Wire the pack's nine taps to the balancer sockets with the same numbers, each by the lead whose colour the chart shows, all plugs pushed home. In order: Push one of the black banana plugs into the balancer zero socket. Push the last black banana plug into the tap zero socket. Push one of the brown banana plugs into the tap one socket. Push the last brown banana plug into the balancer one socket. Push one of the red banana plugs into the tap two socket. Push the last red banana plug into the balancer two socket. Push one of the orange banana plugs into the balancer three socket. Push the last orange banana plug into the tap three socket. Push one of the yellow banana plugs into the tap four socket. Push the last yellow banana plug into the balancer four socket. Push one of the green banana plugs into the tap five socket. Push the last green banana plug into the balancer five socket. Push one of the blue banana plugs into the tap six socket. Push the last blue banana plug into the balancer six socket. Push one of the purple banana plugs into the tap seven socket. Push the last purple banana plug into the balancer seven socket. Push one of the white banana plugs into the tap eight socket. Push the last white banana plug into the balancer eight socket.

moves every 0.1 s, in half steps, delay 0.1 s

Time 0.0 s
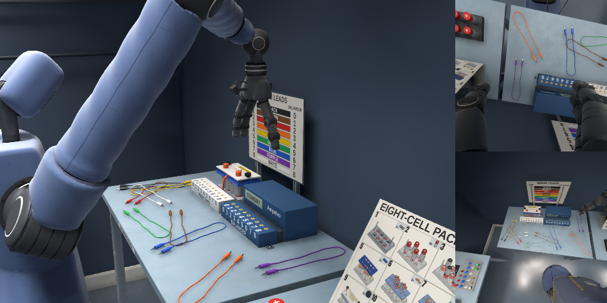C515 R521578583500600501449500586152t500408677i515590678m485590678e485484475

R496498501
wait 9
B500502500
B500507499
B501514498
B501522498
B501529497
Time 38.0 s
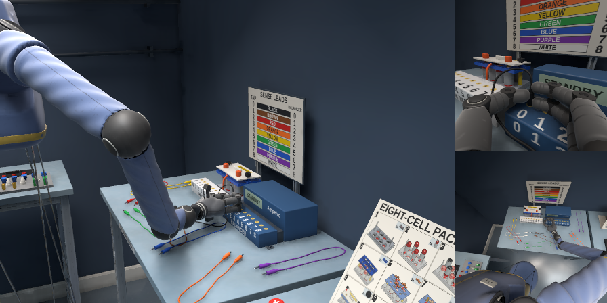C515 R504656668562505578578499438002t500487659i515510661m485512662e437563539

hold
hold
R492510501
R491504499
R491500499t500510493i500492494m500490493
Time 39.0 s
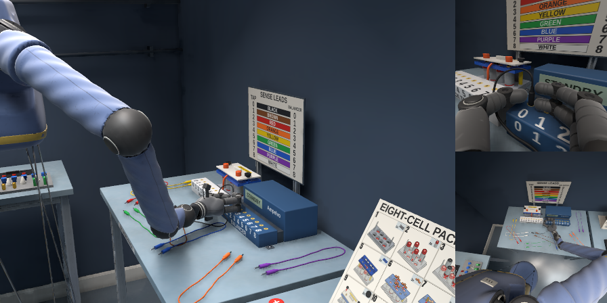C515 R503655667562505578578499438019t500479658i515520660m485520660e437562538

R499498503t500499500i500501500m500501500
hold
hold
hold
R479482482
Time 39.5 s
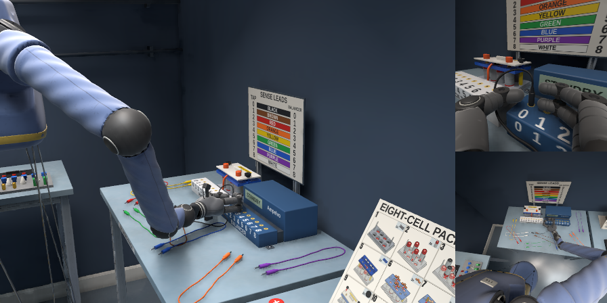C515 R503655667562505578579500438023t500477659i515522660m485522660e437562538

R460466465496500499500
R447450464476496494500e482428437
R444440480455492488500e474406422
R450440497441486485500e456410412
R451448507433478484500e453418421
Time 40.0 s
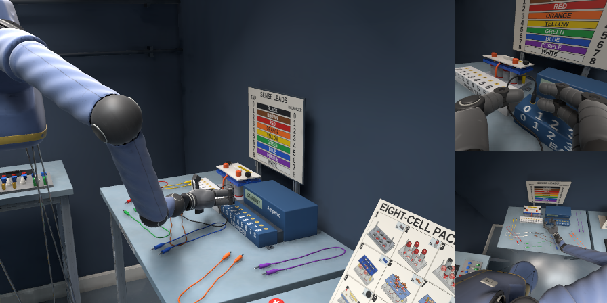C515 R494647661561515578579487440023t500477659i515522660m485522660e432550526

R457454515429472481500
R460460519426466478500
R465466521427458475500
R465468521429452472500e515442505
R468472522431448474500e531444521
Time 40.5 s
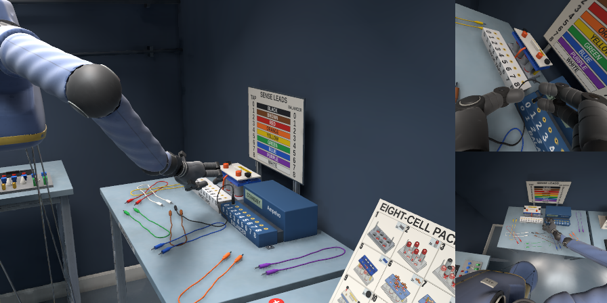C515 R483637664550551570582445482023t500477659i515522660m485522660e426532514

R468476524434444477500
R471480525437440478500
R469480526438438480500
R470484528441434483500
R470486530446430485500e576446598
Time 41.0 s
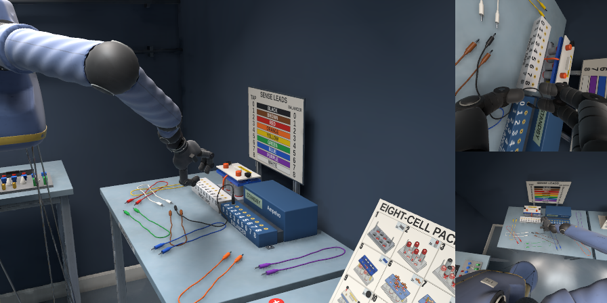C515 R474633670533577554557438554023t500477659i515522660m485522660e437520523

R470488530449428488500e578444604
R472490529452426490500e574448612
R470494530456424495500e567450616
R470496530461422497500e560452621
R470500530463420498500e554460621
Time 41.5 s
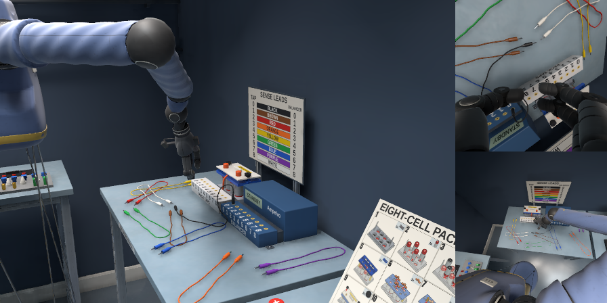C515 R466632676514593533500466594023t500477659i515522660m485522660e455508549

R469502532468416501500e547466619
R468504535472416504500e542466619
R467512533477416506500e534476619
R468516535481416507500e528482615
R466524536486416507500e524494602
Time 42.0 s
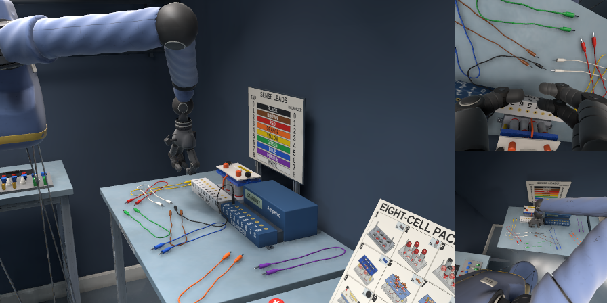C515 R457635685495599510428490569023t500477659i515522660m485522660e468498584

R464534536494418506500e518504591
R463548534501418504500e513514578
R468560529506424500500e510526562
R472566523508430499500e507562531
R480572516506446500500e505580515
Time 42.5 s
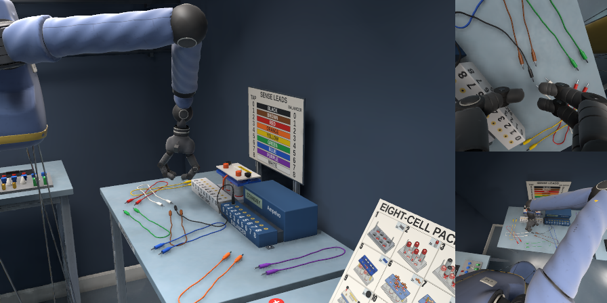C515 R449645692489599501401489510023t500477659i515522660m485522660e471500602

R490568508506462498500
R496544506504480499500
R496518501
R496500501
R496496501501500497500
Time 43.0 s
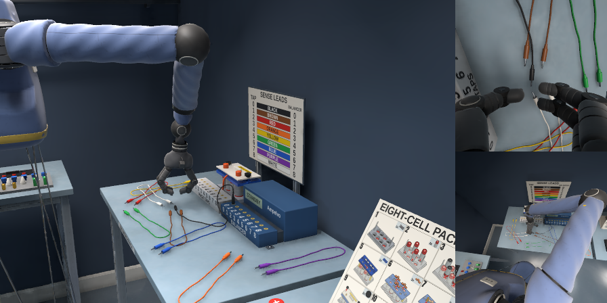C515 R447659694488599501403489479023t500477659i515522660m485522660e472512606

hold
hold
R493512492502498493500
R490526484502498487500
R488536483503498486500e497540480
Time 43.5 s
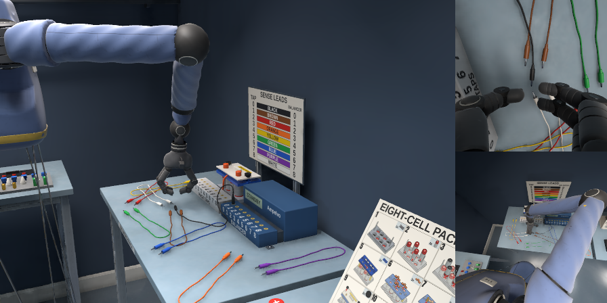C515 R447660694491600502403491478023t500477659i515522660m485522660e471513605

R490538489502498489500e495560474
R491542493
R497538497501500496500
R498530501501500497500
R496520501
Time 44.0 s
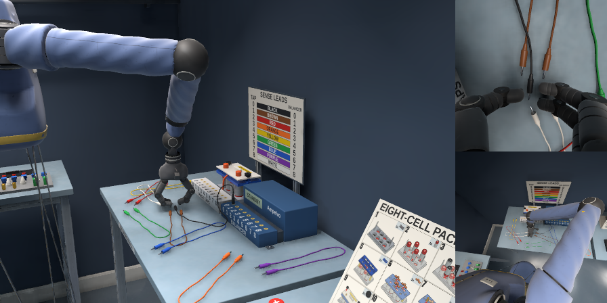C515 R446671691499600503403499477023t500477659i515522660m485522660e471524603

hold
R498500501
hold
hold
hold
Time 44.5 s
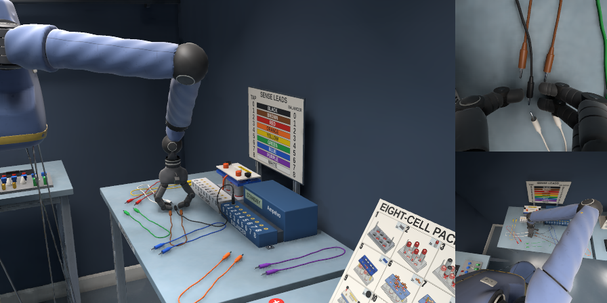C515 R446674691499600503403500477023t500477659i515522660m485522660e470526603

R499498492
R500498483
R502498476
R503498478
R502498487
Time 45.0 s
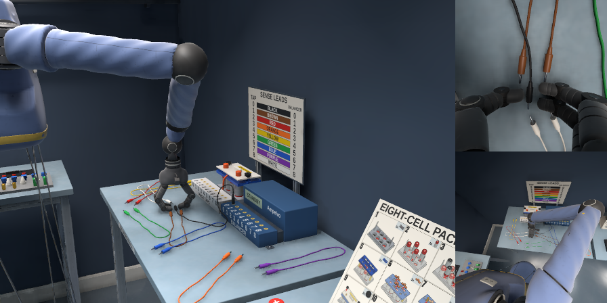C515 R446674687499600503403500477023t500477659i515522660m485522660e470526598

hold
R498498501
hold
hold
hold
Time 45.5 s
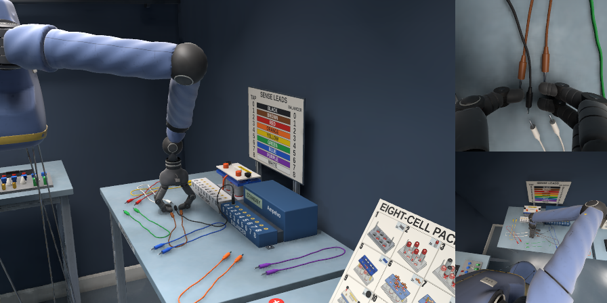C515 R447674686499600503403500477023t500477659i515522660m485522660e470526598

hold
R497496499t500506500i500495500m500495500
R497494499
Ri500495500m500495500
Rt500503500i500495500m500495500
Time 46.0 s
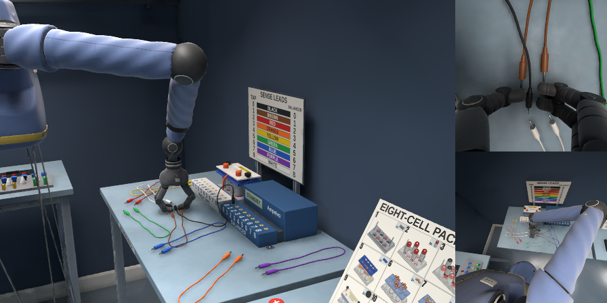C515 R447673686499600503403500477015t500481659i515519660m485519660e470525597

R498496501t500502500i500495500m500495500
Rt500503500i500495500m500495500
Rt500503500i500495500m500495500
Rt500504500i500495500m500495500
Rt500499500i500495500m500501500
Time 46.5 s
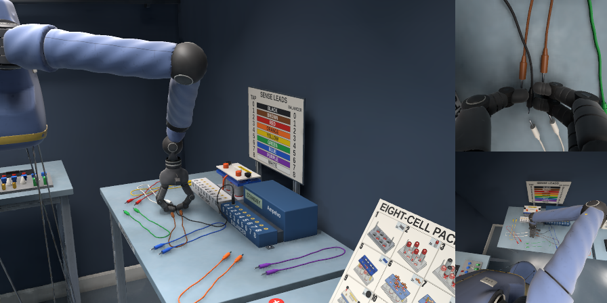C515 R447673686499600503403500477005t500485659i515512660m485512660e470525597

Rt500503498i500497499m500497499
Rt500504497
Ri500498498
Rm500496498
Rt500505498
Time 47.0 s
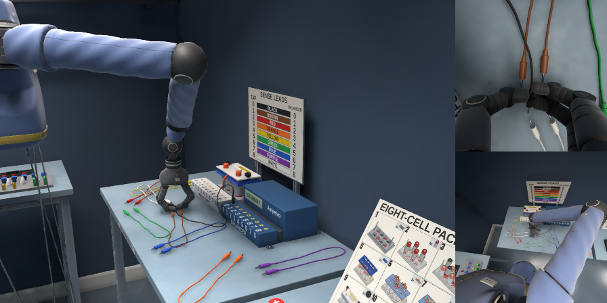C515 R447673686499600503403500477003t500485659i515509660m485512660e470525597

Ri500497498
R496492501m500495498
R497468503500506500500t500506497i500496498
R496440506500516500500e501466491
R492428513498538501500t500507496i500495497m500494497
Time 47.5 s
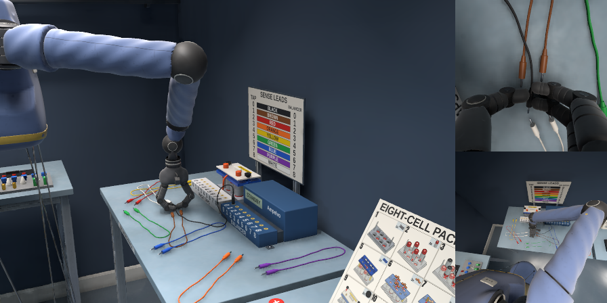C515 R447671686499600503402500478003t500485659i515510660m485512661e470524596

R487434524499560503500m500493497
R484446533499574503500t500508496i500494497
R483454540499582503500t500508495m500492496e503496520
R483460547501586502500t500509495i500493496e504500522
R484466550505586502500m500491496e501508515
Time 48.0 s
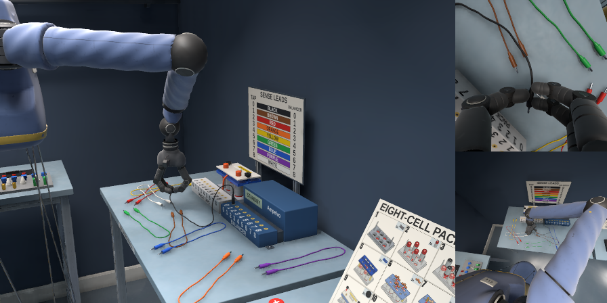C515 R444655692499600504405498531003t500486659i515509660m485512661e471518598

R486476545513586502500t500510494m500491495e498520484
R489480540523586500500e493526458
R491484535530584502500t500511494i500492495m500490495
R494486532534582505500
R494488532538582510500t500512493i500491495m500489494
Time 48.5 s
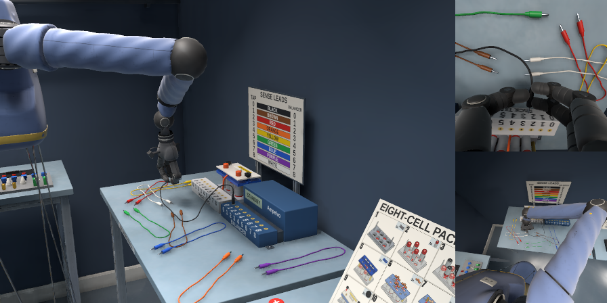C515 R442649704505598518455486588002t500486659i515509660m485512661e470523594

R496490531543580512500e471556408
R498492530546576515500t500513492i500490494m500488494e465560402
R500492530548574521500e457570397
R500492530551572524500e449578393
R502494529554568527500t500514491i500489493m500487493e441582396
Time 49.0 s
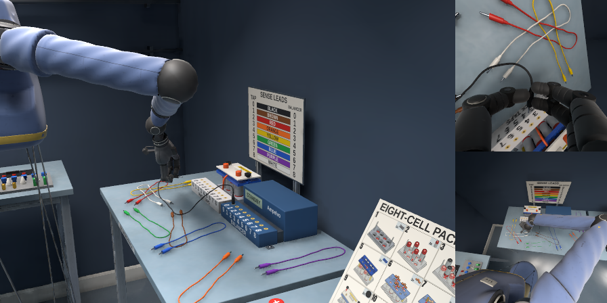C515 R442647713515588545524453585002t500486659i515509660m485512661e463538575

R504496528558564530500e435584400
R506496530562560535500t500515490i500488493m500486492e431586408
R511496530563556539500
R515496531565550540500
R520498533569544539500e431594457
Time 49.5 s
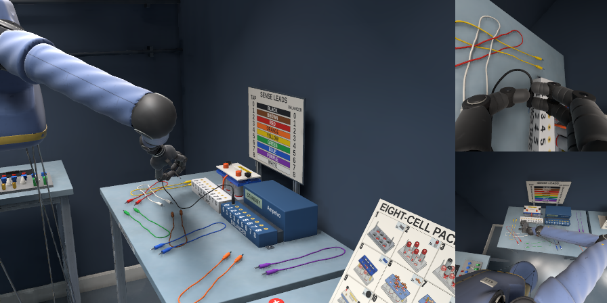C515 R444645721525565571576441527002t500486659i515509661m485512661e449558555

R525500534574538540500e436596476
R532500537575530539500e441598496
R541502538574524540500e448598514
R553502542566518536500e459588534
R565502545558512530500e471576549
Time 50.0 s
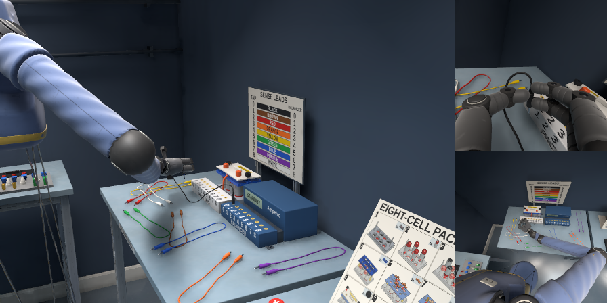C515 R452644731532526591594477473002t500486659i515509661m485512661e435581552

R569502543536506519500e490550548
R564504537515504507500e504524541
R542498521e508506523
hold
hold
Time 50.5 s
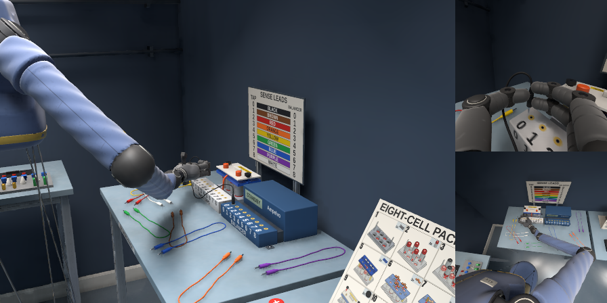C515 R469645741535506593594501465002t500486659i515509661m485512661e434591563

R497498499
hold
hold
R497500503
R499500503
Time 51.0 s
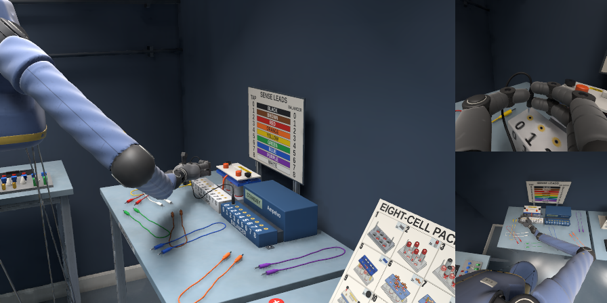C515 R469645741536506593593500464002t500486659i515509661m485512661e434592563

hold
hold
hold
R499506498
R502516495
R502518499
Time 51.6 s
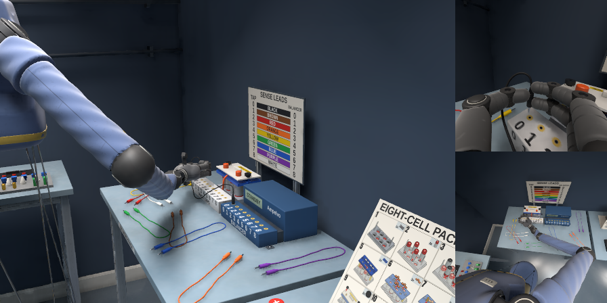C515 R469646741536506593593500464002t500486659i515509661m485512661e433592563

R500514506
R500508511
R501506508
R501504508
R501504508
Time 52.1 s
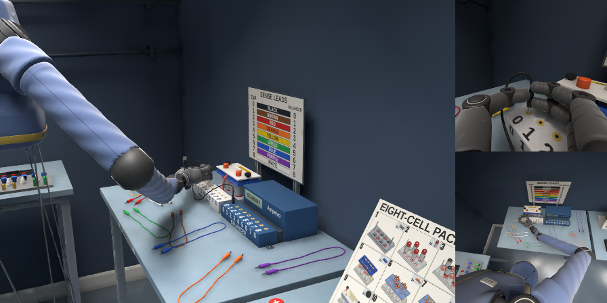C515 R470650742536506593593500464002t500486659i515509661m485512661e433594565

R501504508
R500506506
R499506504
R499506503
hold
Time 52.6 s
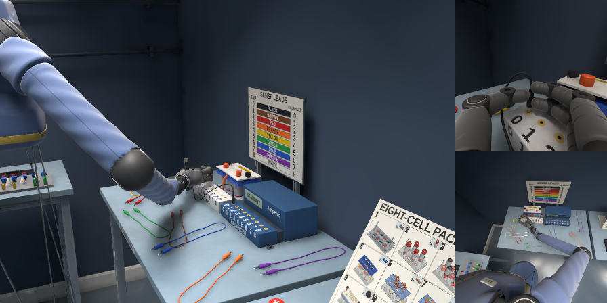C515 R471652743535506593593500464002t500486659i515509661m485512661e432595567

hold
hold
R499504503t500516490i500487492m500485492e504498505
R499510503
R499514503
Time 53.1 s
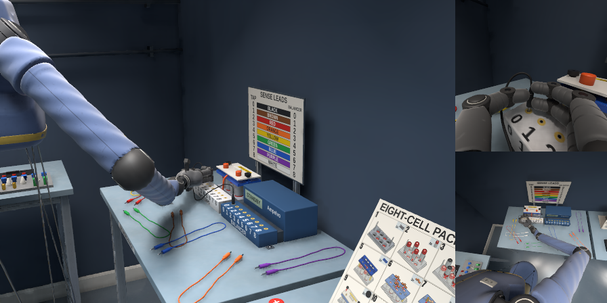C515 R471652743536506593593500464002t500486659i515509661m485512661e433595567

R498518501
R499516503
R501522502
R500528500
R500532500
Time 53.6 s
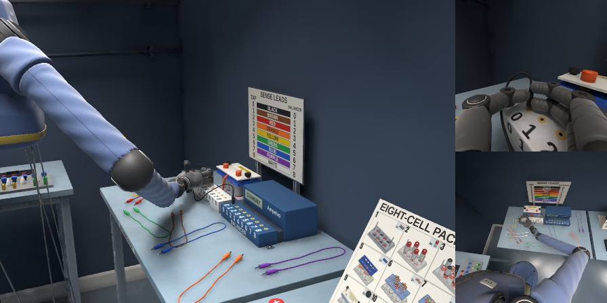C515 R471654743535505593593500464002t500486659i515509661m485511661e432596568

hold
hold
hold
R497522497
R494522496
hold
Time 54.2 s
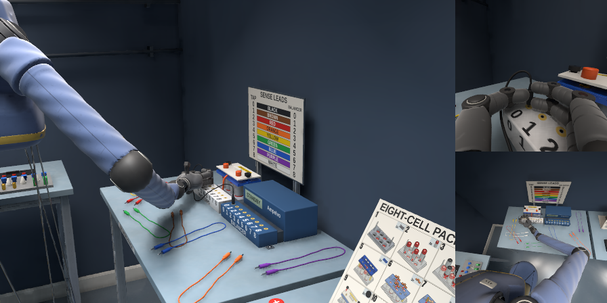C515 R471655743535505593593500464002t500485659i515509661m485511661e432597569

hold
hold
R495510498
R495504498t500517489
R495500498500500500500t500511492i500493494m500492494
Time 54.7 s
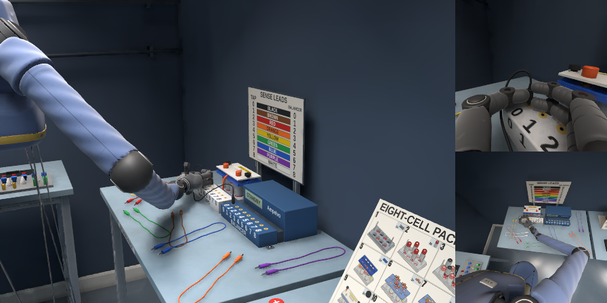C515 R471656743536506593593500464002t500485660i515509661m485511661e431597568

R495496498t500500497i500504497m500502497
Rt500492501i500511499m500510499
Rt500490501i500512500m500511500
R496496499t500491500m500511501
Rt500497499m500507500
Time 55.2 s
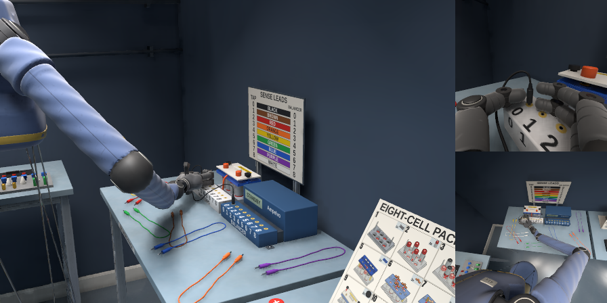C515 R470656743536506593593500464019t500478660i515519660m485520660e431597567

Ri500501500m500502500
Rm500499500
Rm500498500
Rm500498500
R498496501e507494502
hold
R496496501
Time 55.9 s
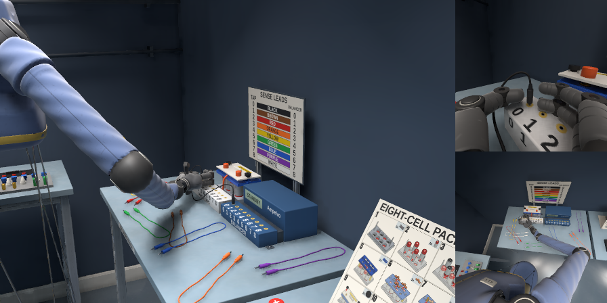C515 R470655743536506593593500464023t500477658i515522660m485522660e432596568

hold
hold
hold
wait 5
R501486502t500501500i500499500m500499500
R502474506t500505498i500496498m500496498
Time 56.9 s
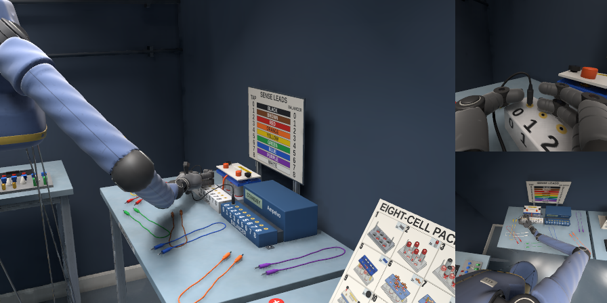C515 R470655743535506593593500464023t500477658i515522660m485522660e432597568

R501478504t500504500i500495500m500495500
R499490503t500504500i500495500
Ri500496501m500496501
Rt500503500i500495500m500496500
Rt500503500i500495500m500495500
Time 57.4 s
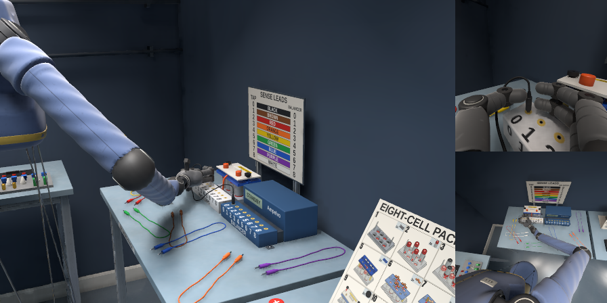C515 R471652743535506593593500464012t500482658i515516660m485516660e433595567

Rt500503500i500495500m500495500
Rt500504500i500495500m500495500
Rt500499500i500495500m500495500
Ri500495500m500501500
Ri500495500m500501500
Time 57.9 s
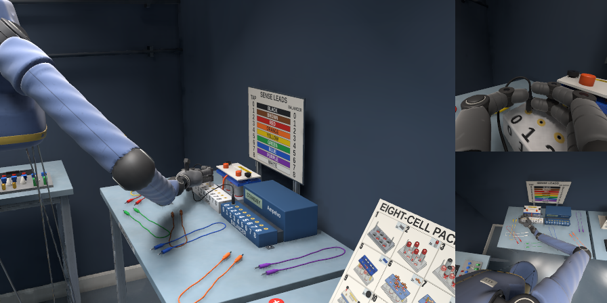C515 R471652743535506593593500464004t500484659i515509660m485510660e433595567

Ri500495500
Rt500505498i500498498m500496498
Rt500511495i500495496m500490496
Rt500516491i500491493m500486493
Rt500516491i500490494
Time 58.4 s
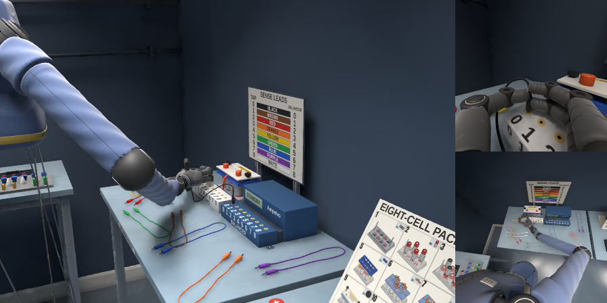C515 R471652743535506593593500464000t500485659i515504659m485511660e433595567

Rt500516490i500490494m500486493
Rt500516490m500485493
Ri500491495
hold
Rt500516489i500490494
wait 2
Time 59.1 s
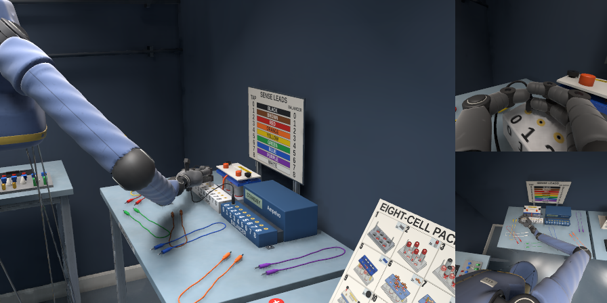C515 R471652743536506593593500464000t500486659i515502659m485510660e433595567

R495500504
R493504505
R492510503
R494514500
R496520499
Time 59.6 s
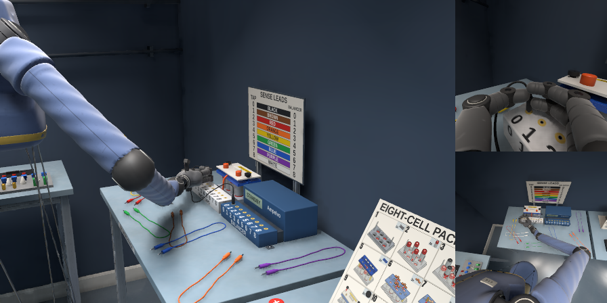C515 R471652743536505593593500464000t500486659i515502659m485510661e432596568

R496524499
hold
hold
R494508500
R494500500m500484492
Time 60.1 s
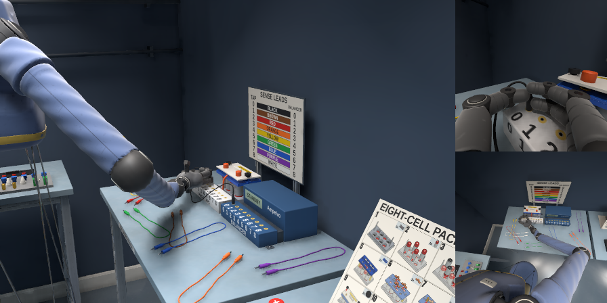C515 R471654743536505593593500464000t500486659i515502658m485510661e432597568

R494498500t500510493i500498497m500490495
R493494498t500499498i500510500m500502498e503492497
R493492498t500492499i500517501m500510499
R496490499t500490500i500519502m500512500
Rt500490501i500513502
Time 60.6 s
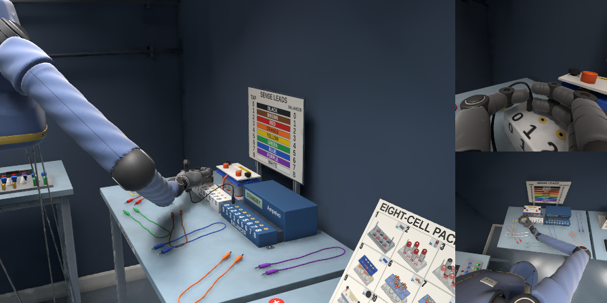C515 R470653743535506593593500465009t500483658i515513659m485515659e432596567

Rt500493500m500504500
Rt500495500i500501500m500501500
Rt500500499
Rt500502500
Rt500503500
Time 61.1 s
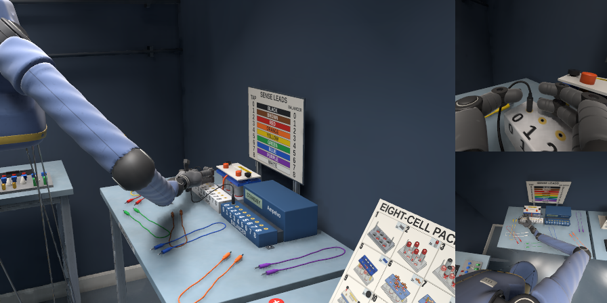C515 R470653743535506593593500464025t500474658i515522660m485522660e432595567

R496498501
hold
R492492490
R485480465
R477464442492498494500
R476450432475496483500
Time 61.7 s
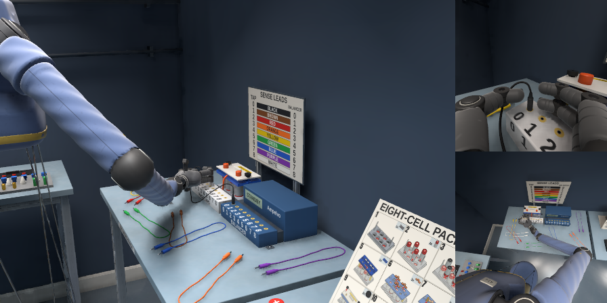C515 R469651740536506593593500464023t500477658i515522660m485522660e432594564

R476440434458490471500e533390420
R479442442442484463500e543372431
R482450449436478459500e544368446
R484458455435470455500
R487464458434464453500
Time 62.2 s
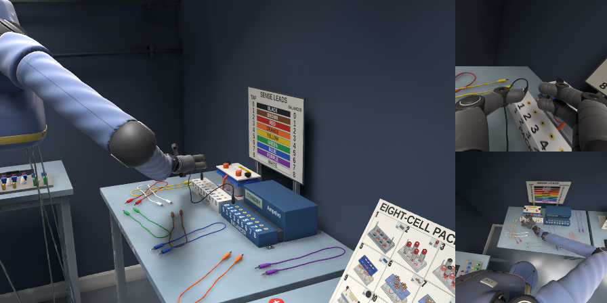C515 R463638722531536588590460484023t500477658i515521660m485522660e441563545

R488470462436458453500
R490474465439452454500e545398512
R492478465440448458500e547400526
R492480467442444461500e548408538
R490484467444440463500e547416547
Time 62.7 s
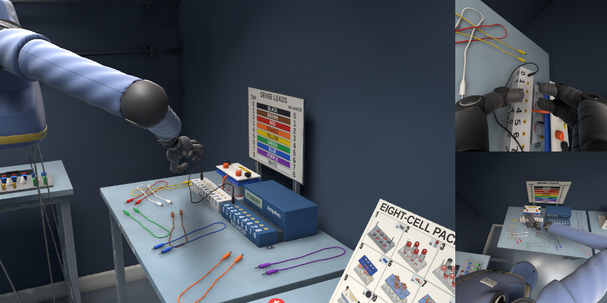C515 R460633713523565573565434538022t500477658i515521660m485522660e449544546

R491484469447436466500
R491488469449432469500
R493490469450430473500
R491494469453426476500e540428575
R492496471455424480500
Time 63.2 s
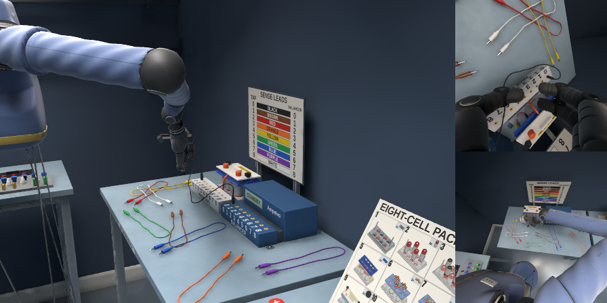C515 R458631704511587549508450586022t500477658i515521660m485522660e459526558

R494500470459422485500
R494504470462422488500
R493506469465420491500e524458572
R491512469468418494500e522462573
R491518469472416499500e518472568
